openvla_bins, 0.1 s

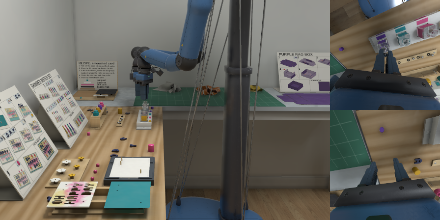R -151 -96 2293, 0 97 23, 1 23 -97, 45. L -107 -68 2109, -1 97 23, -50 19 -84, 11. Base. Camera 536, 1 -97 -23

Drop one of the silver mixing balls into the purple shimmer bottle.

128 128 128 128 128 128 122 128 131 129 128 128 128 23 128 128 128
